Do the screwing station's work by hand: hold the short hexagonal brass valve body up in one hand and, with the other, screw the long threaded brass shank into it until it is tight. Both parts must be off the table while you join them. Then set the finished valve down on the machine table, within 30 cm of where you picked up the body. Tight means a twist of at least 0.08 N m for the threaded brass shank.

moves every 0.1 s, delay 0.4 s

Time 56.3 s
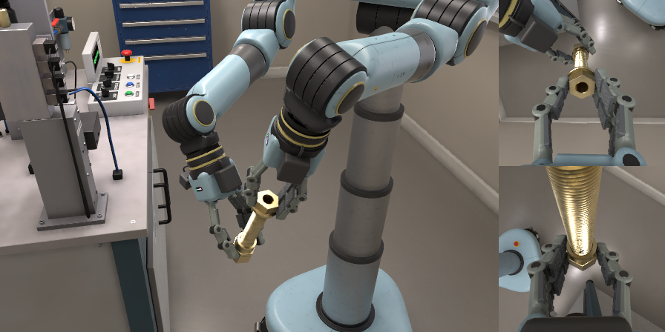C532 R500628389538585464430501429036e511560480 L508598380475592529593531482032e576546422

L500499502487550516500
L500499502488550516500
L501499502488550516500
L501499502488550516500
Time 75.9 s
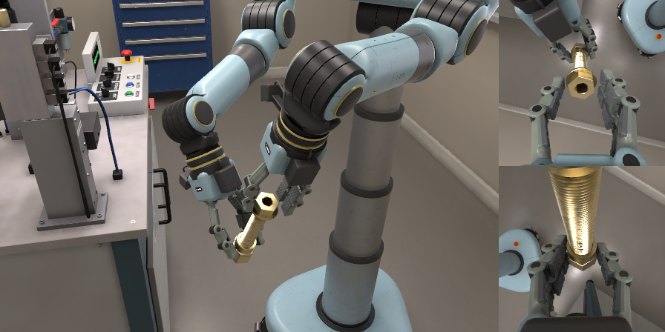C532 R500628389538585464430502429036e511560480 L508598380476592530586506551045e576546421

L501500501512454486500
L500499501507471491500
hold
L500499501500499499500
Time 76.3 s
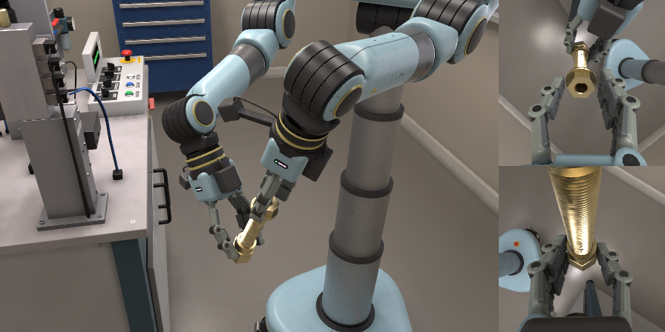C532 R500628389538585464430502429036e511560480 L508598380475592530527477593045e576546421

L501499501500500500460
L501499500500500500460
L501500500500500500460
hold
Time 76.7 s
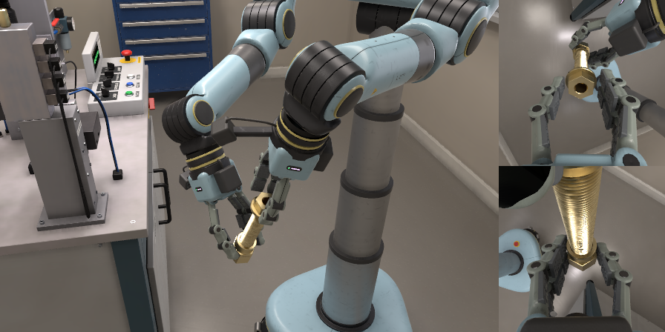C532 R500628389538585464430502429036e511560480 L508599380476592530500470595045e576546421

hold
hold
L501499501500500500461
hold
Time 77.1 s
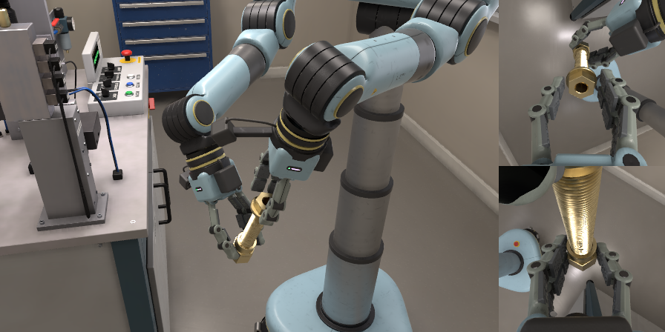C532 R500628389538585464430502429036e511560480 L508599380476592530500469595045e576546421

hold
hold
hold
hold
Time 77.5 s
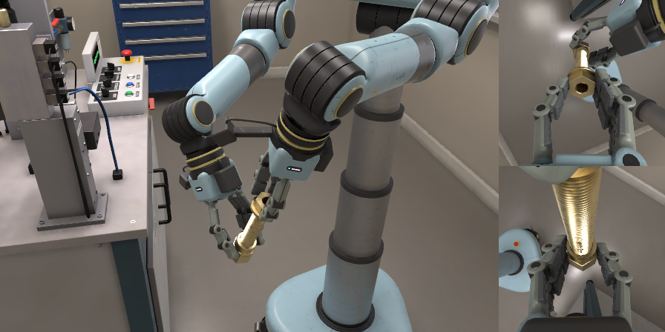C532 R500628389538585464430502429036e511560480 L508599380475592530500469595032e576546421

L500499501494521507500
L500499501489542513500
L500499501487549515500
L501499501488549516500
L501499502488550516500
L501499502488550515500
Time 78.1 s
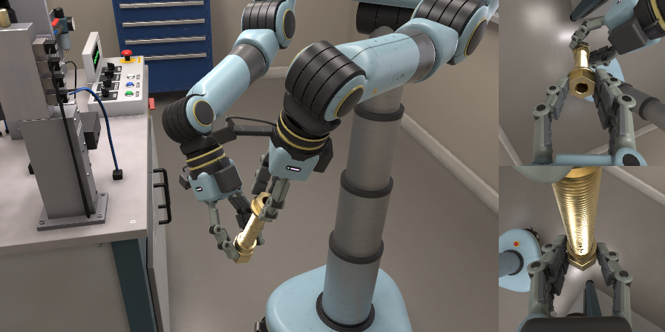C532 R500628389538585464430501429036e511560480 L508599380475592529522476595032e576546422

L501499502488550515500
L501499501488550515500
L501500501488550515500
L501499501488550515500
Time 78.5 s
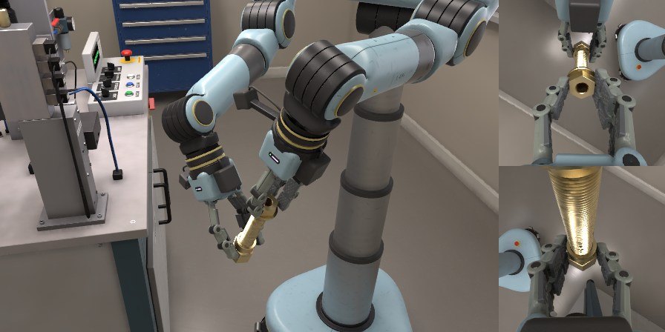C532 R500628389539585464430502429036e510560480 L508598380475593528583505555032e576546422

L501499501487550515500
L501499501487550515500
L501499502487550515500
L500499502487550515500
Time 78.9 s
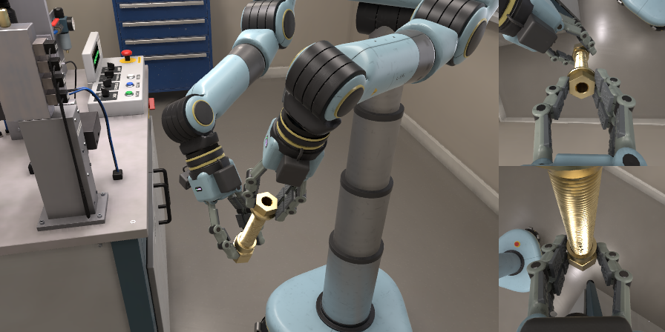C532 R500628389539585464430502429036e510560480 L508599380475592529593531482032e576546422

L500499501488550515500
L501499501488550516500
L501499501488550516500
L501499502488550516500
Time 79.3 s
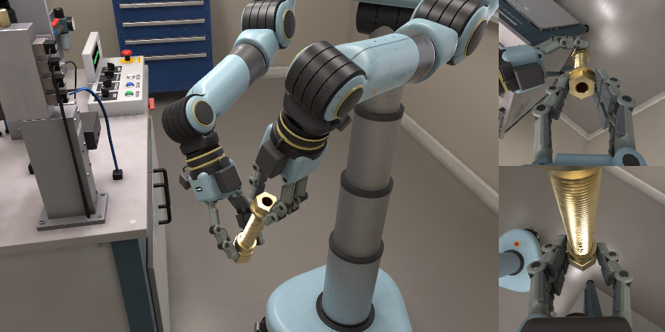C532 R500628389539585464430502429036e511560480 L508599380475593529546537420032e576546422

L501499502488550516500
L500499502488550515500
L501500502488550515500
L501499502488550515500
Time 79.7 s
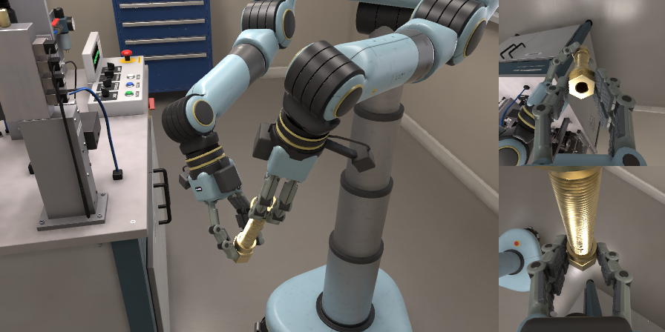C532 R500628389539585464430502429036e510560480 L508599380476593529471521407032e576546422

L501499501488550515500
L501499501488551515500
L501500501487550515500
L501499501488546514500
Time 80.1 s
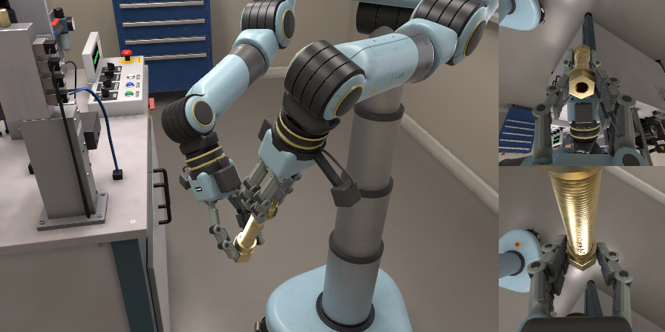C532 R500628389539585464430502429036e510560480 L507599380475592529413492451032e576547422

L501499502493529509500
L501499502498511503500
hold
hold
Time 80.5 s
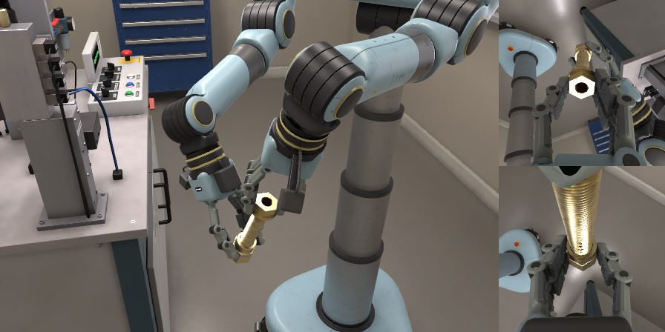C532 R500628389539585464430502429036e510560480 L508599380475592529409468525032e576546422

L501499501501500500513
hold
hold
hold
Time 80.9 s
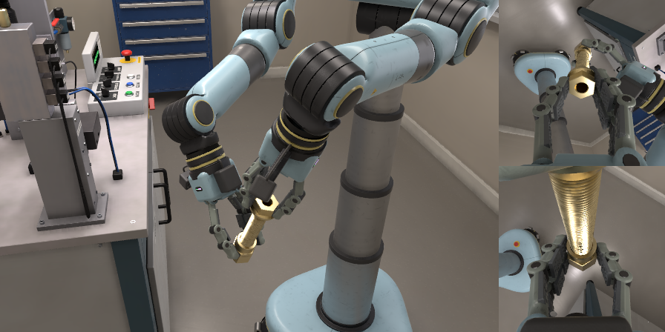C532 R500628389539585464430502429036e511560480 L508599380475592529416464542032e576546422

L500499500501497499500
L500499501505480493500
L500499501510461487500
L501500501512452485500
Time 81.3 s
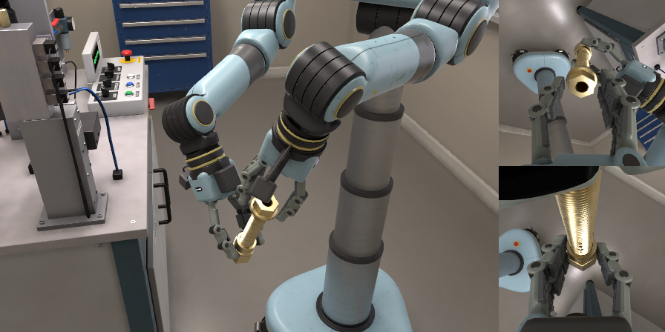C532 R500628389538585464430502429036e511560480 L508599380475592530416464541045e576546421

L501500501513450484500
L501500501513450484500
L500498500513451484500
L500499501513451484500
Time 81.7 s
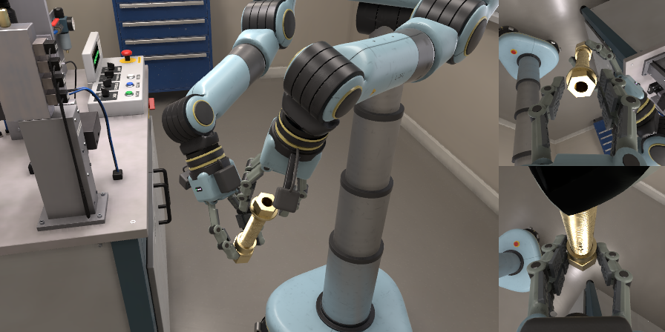C532 R500628389538585464430502429036e511560480 L508599380475592530403476493045e576546422

L501499501513450484500
L501500501513450484500
L501499501513451484500
L500499500513451485500
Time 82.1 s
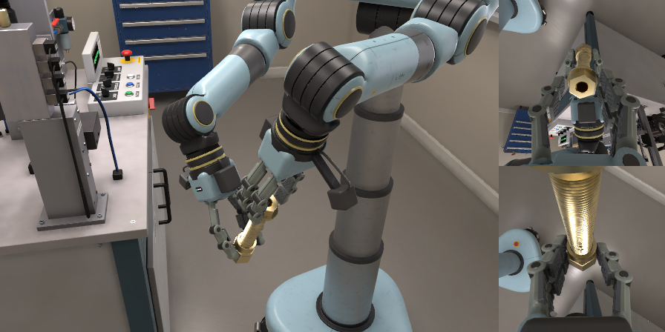C532 R500628389538585464430502429036e511560480 L508599380476592530432506427045e576545421

L500499501513450485500
L501499501513450484500
L501499501513451484500
L500499501513451484500
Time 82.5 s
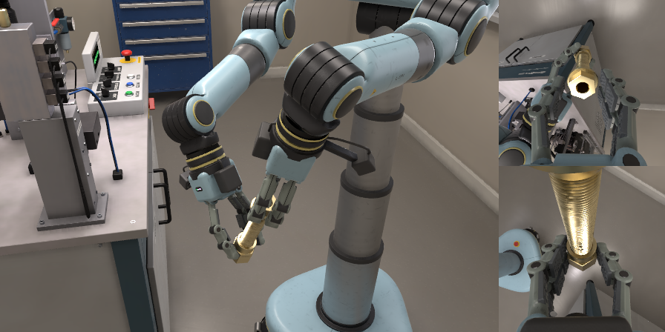C532 R500628389538585464430502429036e511560480 L508599380476592530503532405045e576546421

L500499501513451484500
L500499500513450484500
L501500500513450484500
L501500501513451484500
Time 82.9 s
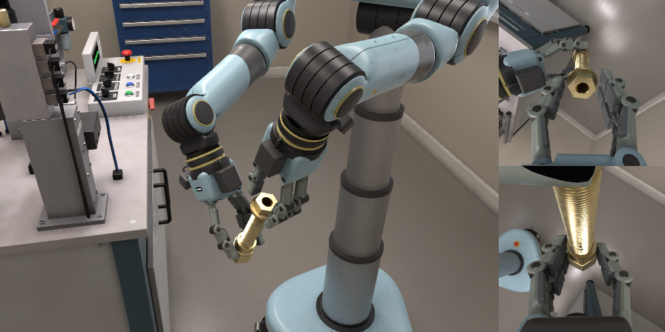C532 R500628389538585464430502429036e511560480 L508599380476592530572538442045e576546421

L501499501513451485500
L500499501512450485500
L500500501513450484500
L500499501513451484500
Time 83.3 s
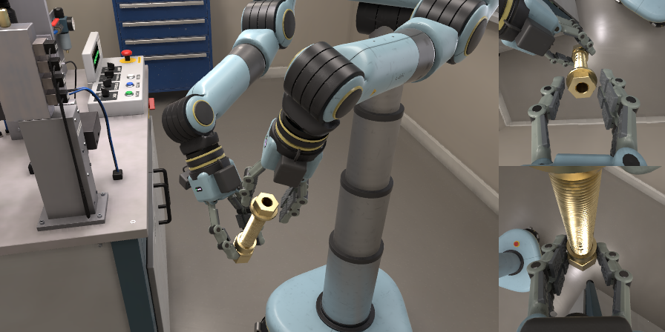C532 R500628389538585464430502429036e511560480 L508599380476592530597520515045e576545421

L501499500513451484500
L501499501513450484500
L501499501512454485500
L500499501507471491500
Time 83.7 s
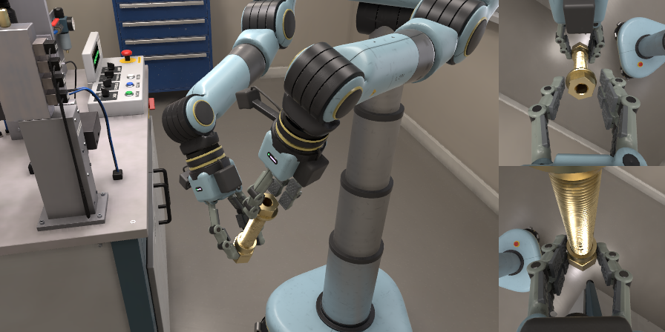C532 R500628389538585464430502429036e511560480 L508599380476592530562491578045e576546421

hold
hold
L501499501500500500460
L501499501500500500460
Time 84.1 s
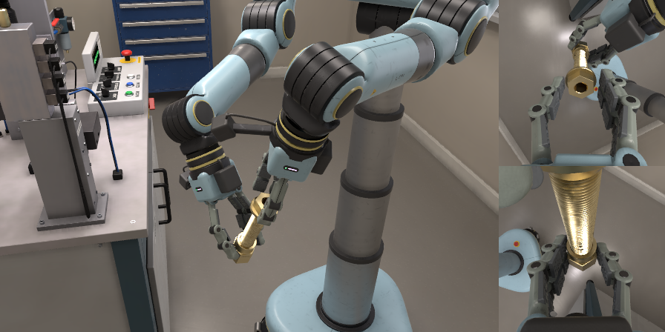C532 R500628389538585464430502429036e511560480 L508599380476592530502470595045e576546421

L501500501500500500460
L500500500500500500463
hold
hold
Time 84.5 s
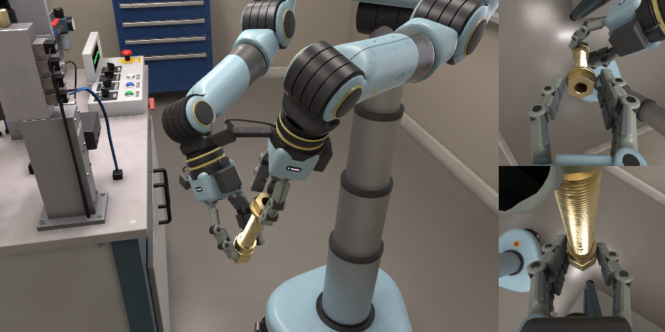C532 R500628389538585464430502429036e511560480 L508599380476592530500469595037e576546422

L501499501
hold
hold
hold
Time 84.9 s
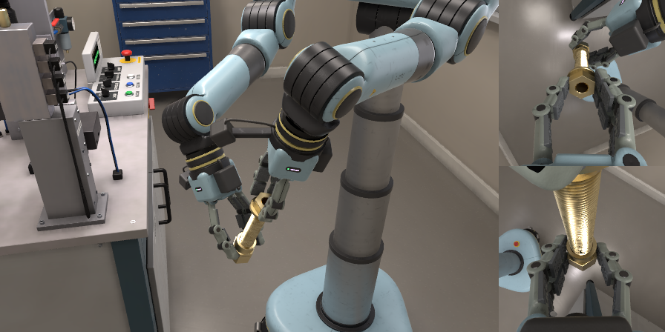C532 R500628389538585464430502429036e510560480 L508599380476592530500469595032e576545421

L500500501494521507500
L500500501489542513500
L501499501487549516500
L501499501488549516500
L501499501488550516500
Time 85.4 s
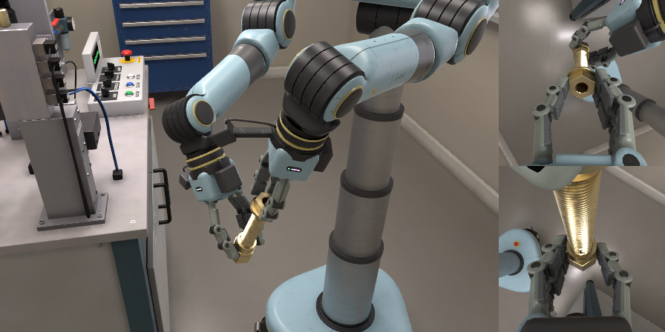C532 R500628389538585464430502429036e511560480 L508599380476592530504470595032e576546422

L500499501488550515500
L500499502488550515500
L501499502488550515500
L501500502488550516500
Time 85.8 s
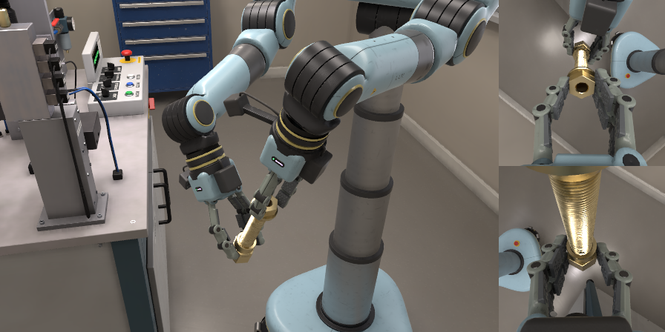C532 R500628389538585464430502429036e511560479 L508599380475593529572497570032e576546422

L501500501488550516500
L501499501487550515500
L500499501487550515500
L500499502488550515500
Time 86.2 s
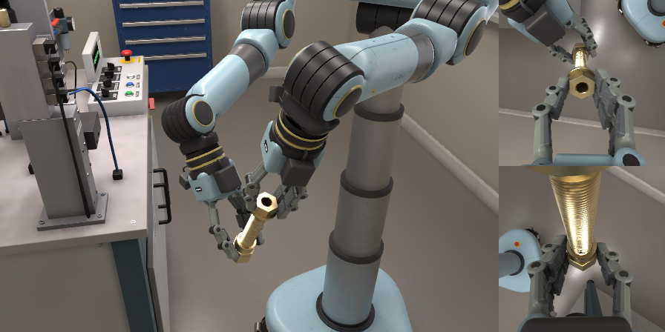C532 R500628389539585464430502429036e511560480 L508599380475592529597525501032e576546422

L501499502488550516500
L501499501488550516500
L501500501488550516500
L500499501488550516500
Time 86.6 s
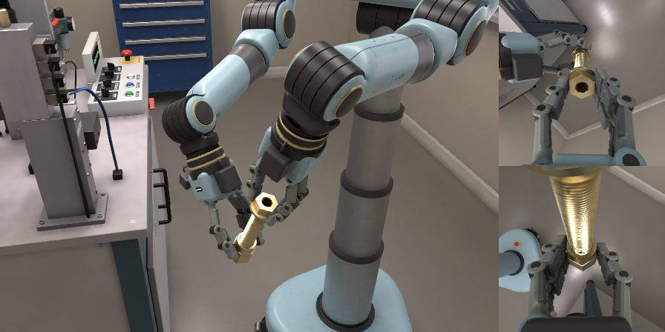C532 R500628389539585464430502429036e510560480 L508599380476593529562538432032e576546422

L500499502488550516500
L501499502488550516500
L501499502488550516500
L501500502488550515500
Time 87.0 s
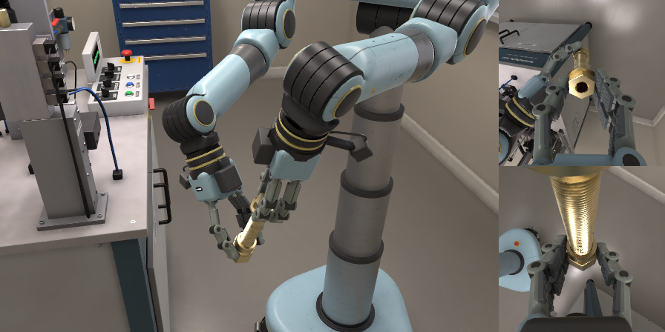C532 R500628389538585465430502429036e510560479 L508599380476593529490527404032e576546422

L501500502488550515500
L501500501488550515500
L501499501488550515500
L501499501487550515500
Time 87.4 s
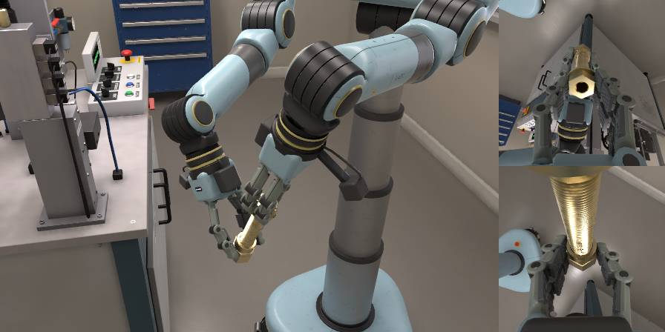C532 R500628389539585464430502429036e510560480 L507599380475592529423499436032e576546422

L501499501488546514500
L501500502493529509500
L501499502498511503500
L501499501
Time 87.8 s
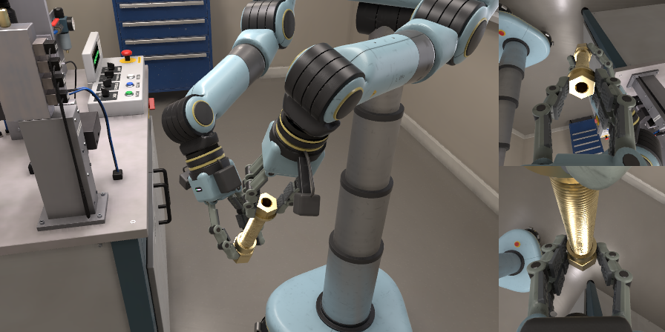C532 R500628389539585464430502429036e510560480 L508599380475592529404472507032e576546422

hold
L500499501500500500513
hold
hold
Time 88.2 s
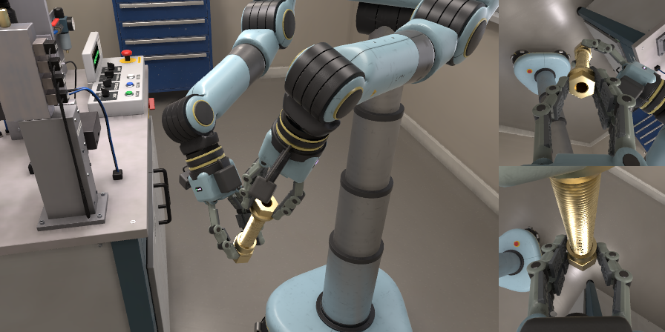C532 R500628389538585464430502429036e511560480 L508599380475592529416464542032e576546422

hold
L501500500501497499500
L501500501506479493500
L501499501511461487500
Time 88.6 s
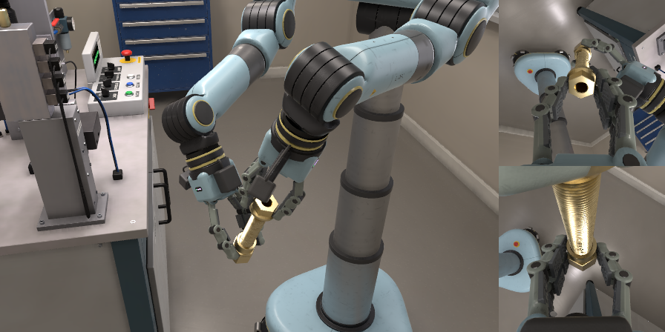C532 R500628389538585464430502429036e511560480 L507599380475592529416464542045e576546422

L500499501512452485500
L501499501513450484500
L501499501513450484500
L501499500513451484500
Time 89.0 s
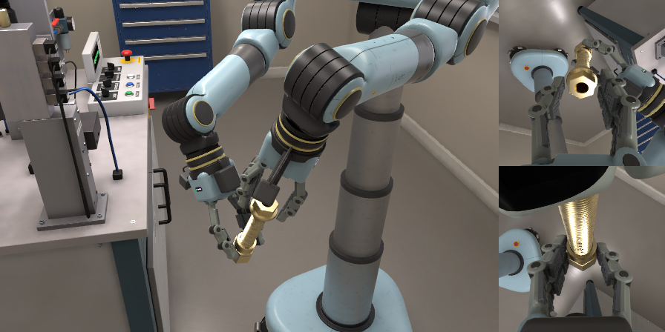C532 R500628389538585464430502429036e511560480 L508599380476592530407469521045e576546421

L500499501513451484500
L500499501513450484500
L500499501513450485500
L501500501513451485500
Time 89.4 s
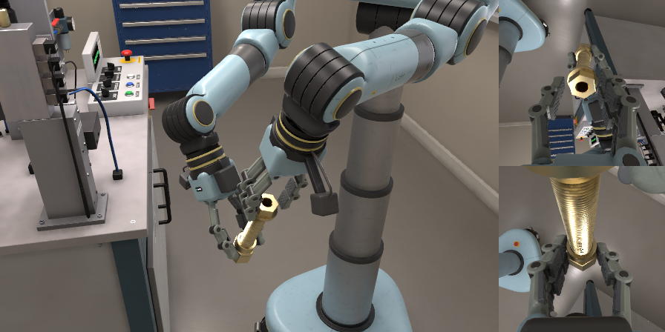C532 R500628389538585464430502429036e511560480 L508599380476592530415494448045e576546421

L501500501513451484500
L500499501513451484500
L500499501513450484500
L501499500513450484500
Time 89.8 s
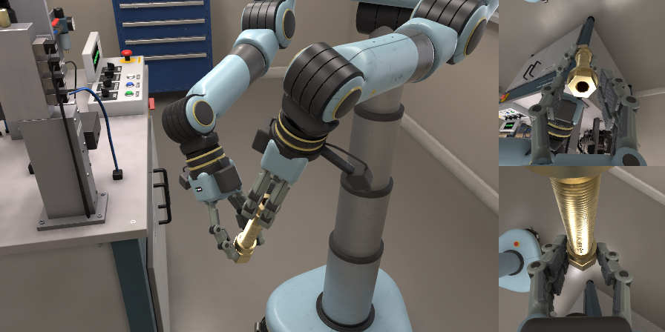C532 R500628389538585464430502429036e511560480 L508599380475592530475523406045e576546422

L501499501513451484500
L500499501513451484500
L500499501513450484500
L501499500513450485500
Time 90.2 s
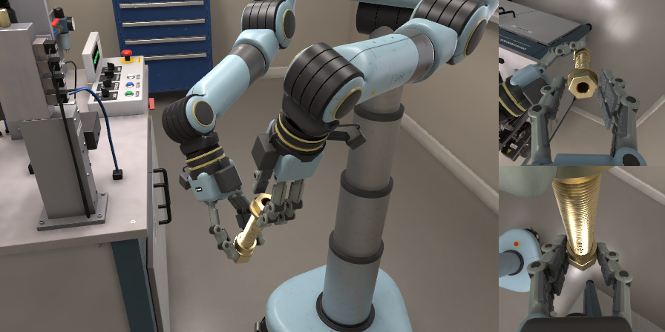C532 R500628389538585464430502429036e511560480 L508599380476592530550538422045e576546422

L501500501513451485500
L501500501513451484500
L500499501513450484500
L500499501513450484500
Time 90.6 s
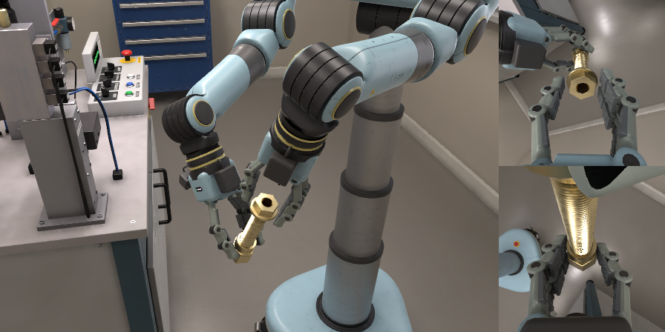C532 R500628389538585464430502429036e511560480 L507599380476592530595529486045e576546421

L500499501513451484500
L501499500512451484500
L501499500512450484500
L501500501512454486500
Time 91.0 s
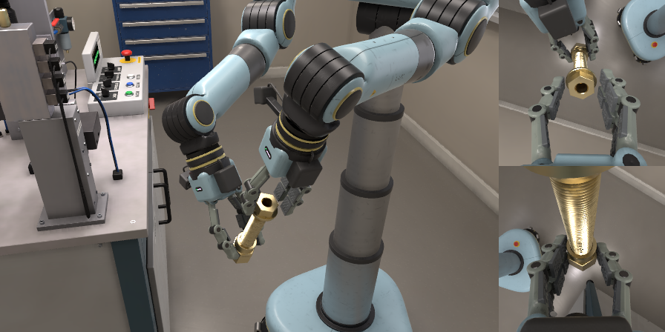C532 R500628389538585464430502429036e511560480 L508599380476592530581502559045e576546421

L500499501508471491500
hold
hold
L501500501499500500460
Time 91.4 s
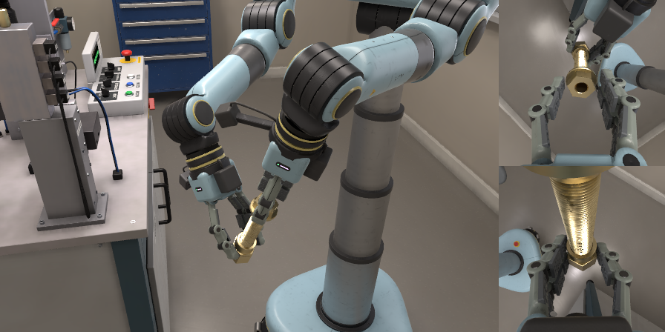C532 R500628389538585464430502429036e511560480 L508599380476592530518474595045e576546421

L501500501500500500460
L501499501500500500460
L500499500500500501462
hold
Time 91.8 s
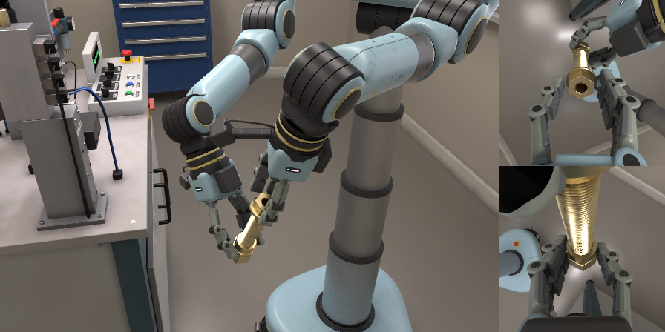C532 R500628389538585464430502429036e511560480 L508599380476592530501469595045e576546422

hold
hold
hold
L500499501494521507500
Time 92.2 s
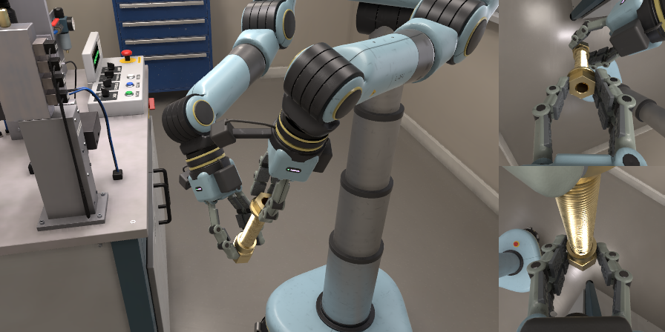C532 R500628389538585464430501429036e511560480 L508599380475592530500469595032e576546421

L500499501489541513500
L501499501487549516500
L501499501488550516500
L501499501488550516500
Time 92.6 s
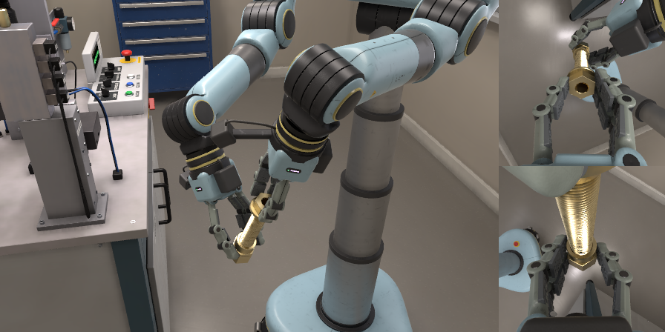C532 R500628389538585464430502429036e511560480 L508599380476592530513473595032e576546421

L500499501488550516500
L500499501488550516500
L501499502488550515500
L501499502488549515500
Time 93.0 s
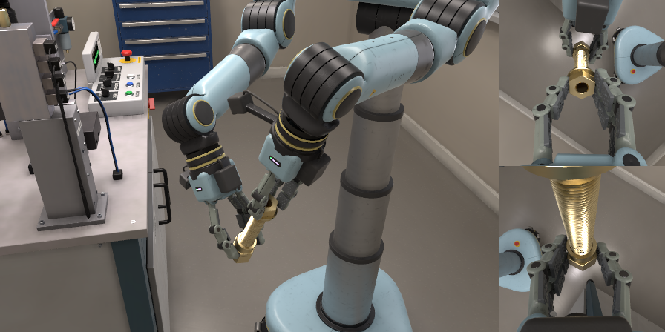C532 R500628389539585464430502429036e510560480 L508599380475593529578501563032e576546422

L501499502488550515500
L501499501487550516500
L501499501487550516500
L501499501488550515500
